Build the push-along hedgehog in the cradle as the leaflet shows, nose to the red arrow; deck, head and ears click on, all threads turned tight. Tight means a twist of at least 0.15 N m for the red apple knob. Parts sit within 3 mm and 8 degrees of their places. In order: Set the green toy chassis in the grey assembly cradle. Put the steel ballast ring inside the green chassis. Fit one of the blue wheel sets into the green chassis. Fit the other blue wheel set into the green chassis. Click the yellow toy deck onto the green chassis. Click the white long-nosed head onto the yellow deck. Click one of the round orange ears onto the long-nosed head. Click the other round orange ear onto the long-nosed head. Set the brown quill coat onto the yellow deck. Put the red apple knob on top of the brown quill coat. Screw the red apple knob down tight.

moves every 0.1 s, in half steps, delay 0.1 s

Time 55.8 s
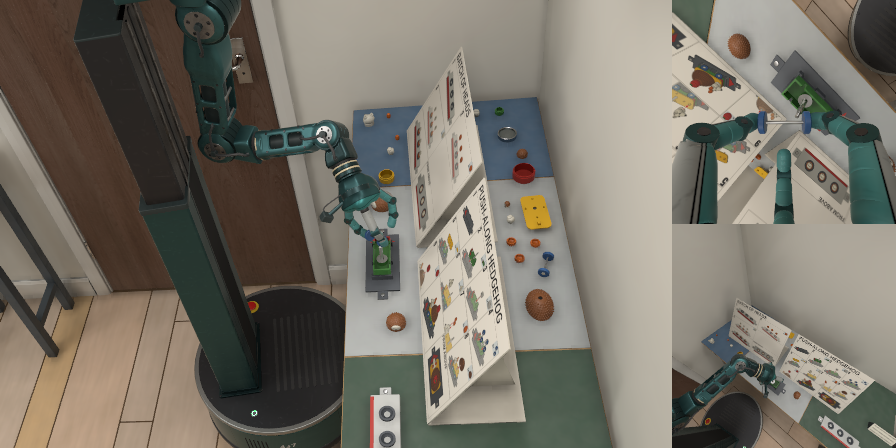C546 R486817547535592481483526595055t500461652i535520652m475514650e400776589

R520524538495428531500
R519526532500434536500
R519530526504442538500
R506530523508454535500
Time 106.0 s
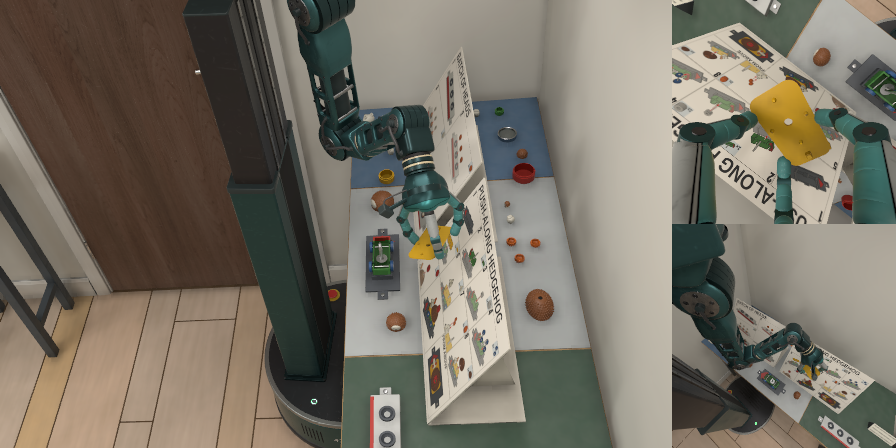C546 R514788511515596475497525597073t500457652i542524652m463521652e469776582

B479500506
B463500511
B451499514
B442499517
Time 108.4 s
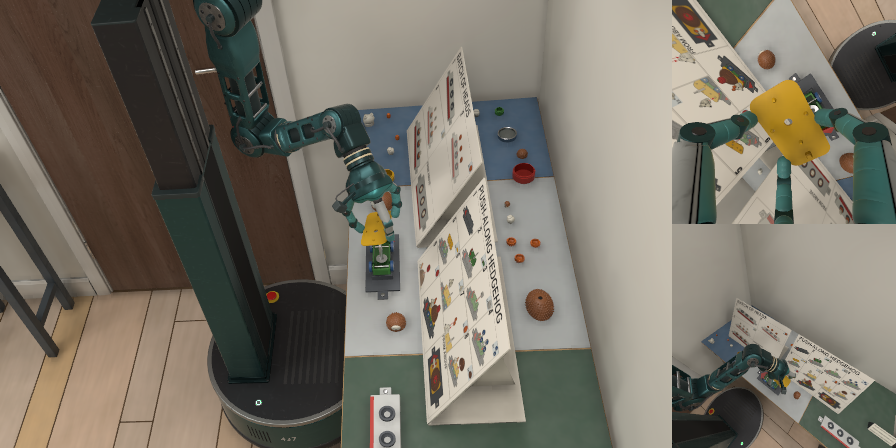C546 R488803538517597485465521591073t500457652i542524652m463521652e419776591

R524558531519486526500
R499546529517492525500
R474536529511496518500
R468534527507498511500
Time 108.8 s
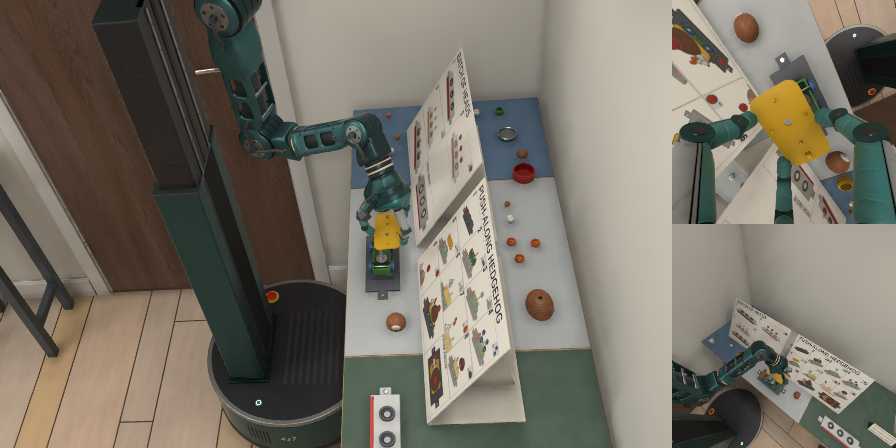C546 R492815545503600496454505589073t500457652i542524652m463521652e424776589

R476532518
R486522510
hold
hold
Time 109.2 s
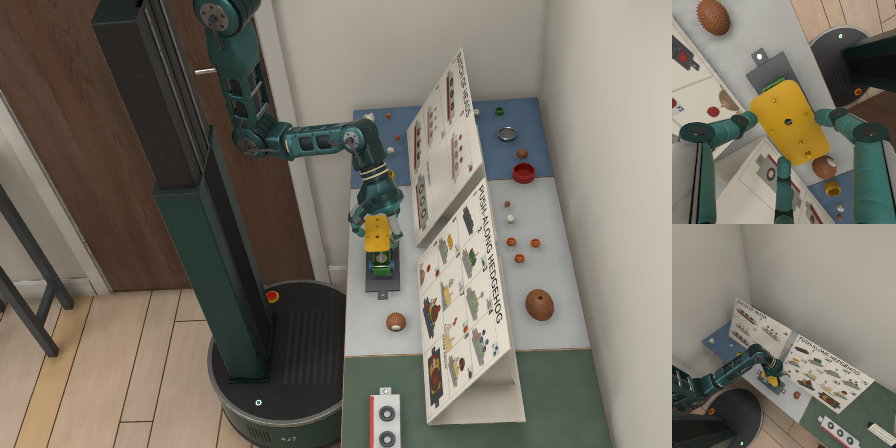C546 R486821549499600499453500588073t500457652i542524652m463521652e420776590

hold
hold
R500500500
R500500500
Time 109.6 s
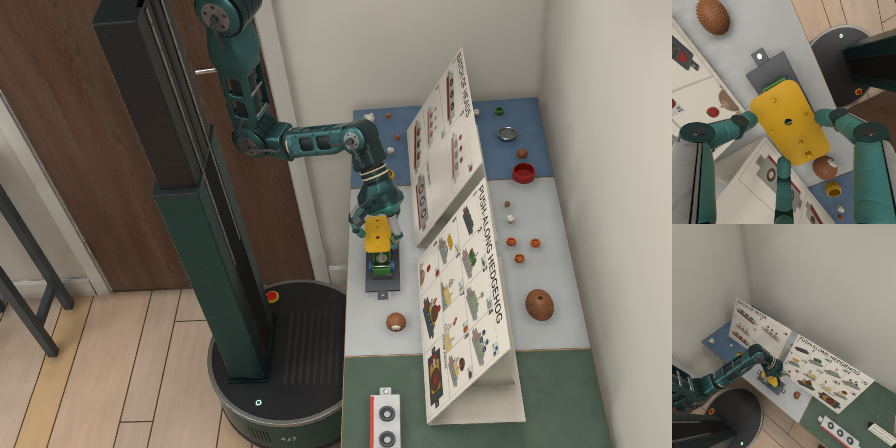C546 R487821549499600499453500588073t500457652i542524652m463521652e419776590

hold
hold
R504508499
R506516500
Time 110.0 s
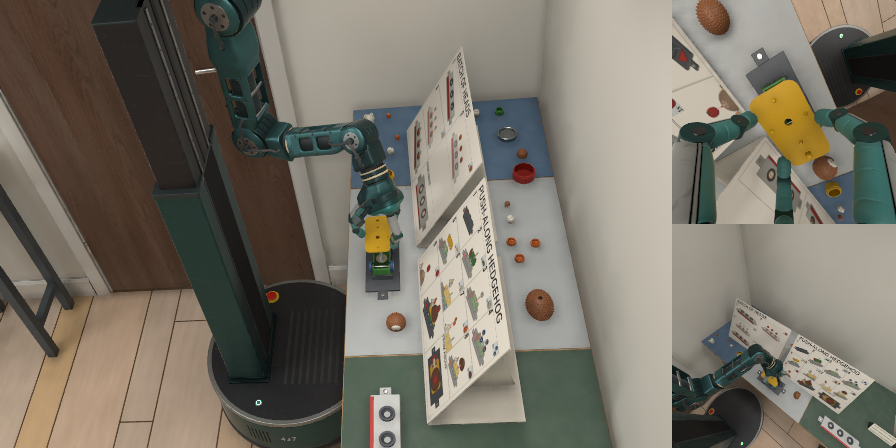C546 R487821549499600499453500588073t500457652i542524652m463521652e420776590

R504522501
R502524501
R500526500
R500526500
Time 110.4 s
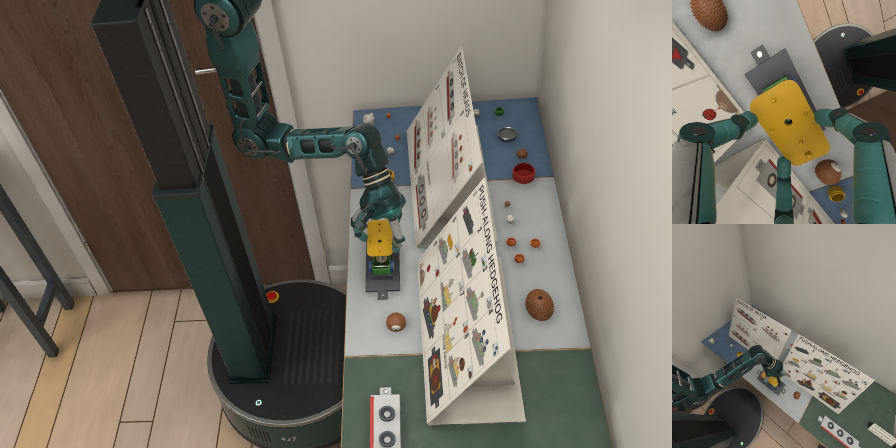C546 R488825549499600499453500588073t500457652i542524652m463521652e420776590

R500534500
R500538500
R500534500
R500524500
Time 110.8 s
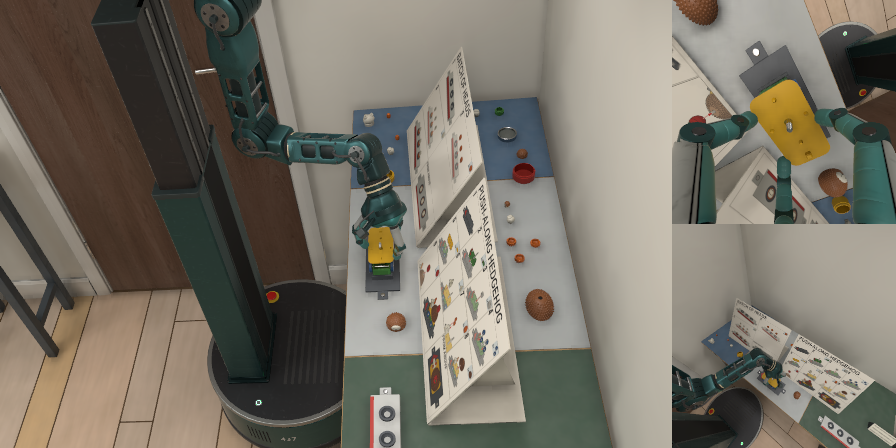C546 R488832549499600499453500588073t500457652i542524652m463521652e419776590

R500520500
R500518500
hold
hold
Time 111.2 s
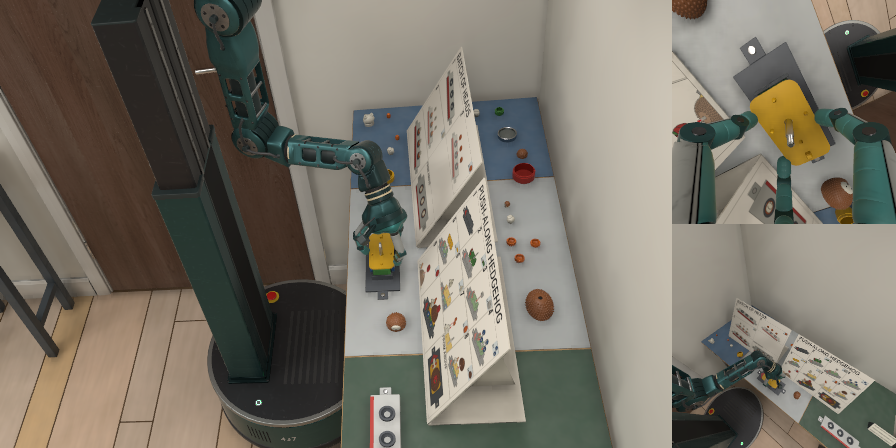C546 R488837549499600499453500588073t500457652i542524652m463521652e419776590

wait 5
Rt500503499i489494498m505497499
Rt500498500i495497499m499500500
Rt500493501i501500500m493504501
Rt500491501i503502500m492505501
R500502500t500492500m492505500
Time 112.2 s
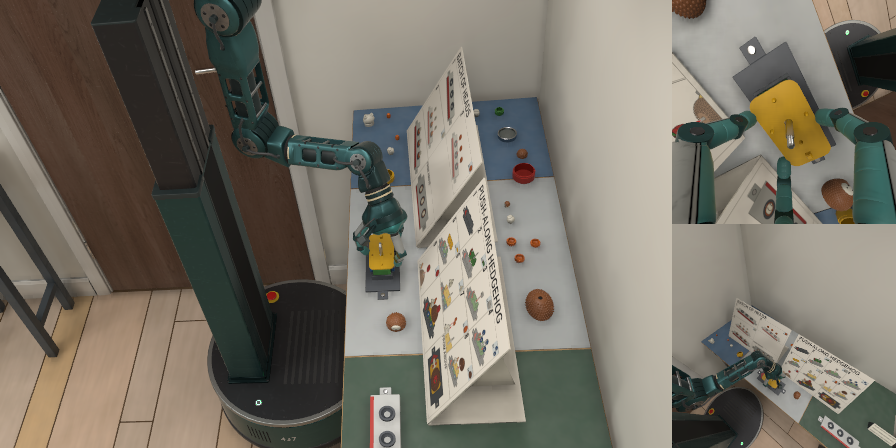C546 R488837549499600499453500588076t500454652i543525652m462522652e419776590

Rt500496500m496503500
Rt500499500
hold
R500496500
R500488500
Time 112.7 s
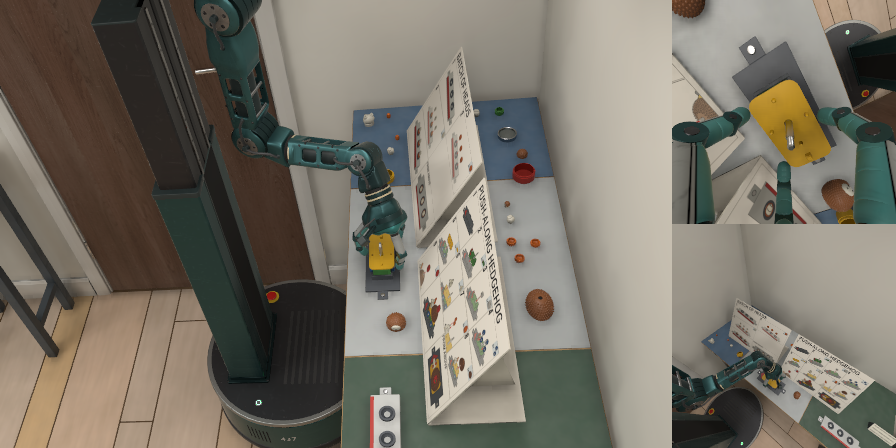C546 R488837549499600499453500588089t500447653i545526652m454526652e419776591

R500482500
R500480500
R500484500
Rm501500500
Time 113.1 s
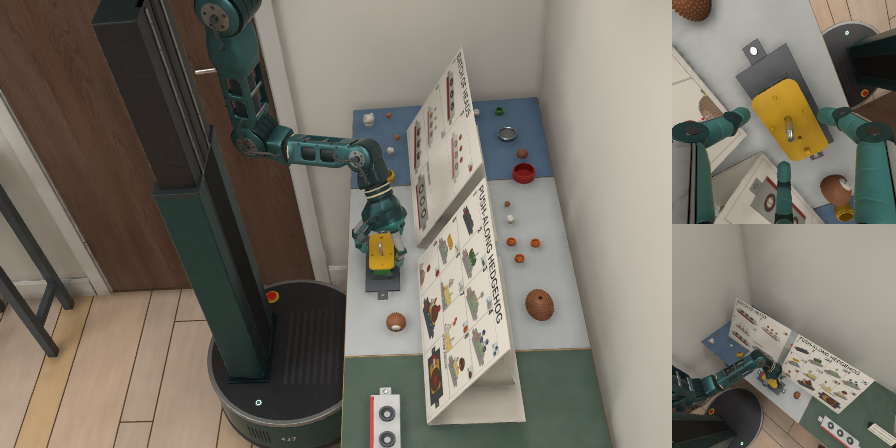C546 R488834549499600499453501588089t500447653i545526652m454526652e419776591

R500498500
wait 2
Rt500506500i495497500m505497500
Rt500511500i490494500m510494500
Rt500512500i490494500m510494500
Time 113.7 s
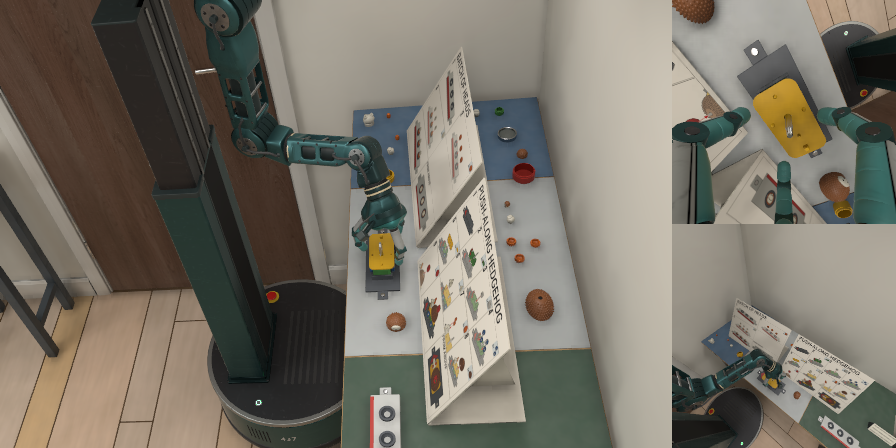C546 R488833549499600499453500588086t500448653i545526652m455526652e419776591

Rt500512500i490494500m510494500
Rt500512500i490494500m510494500
Rt500511500i490494500m510494500
Rt500509498i489494497m511493497
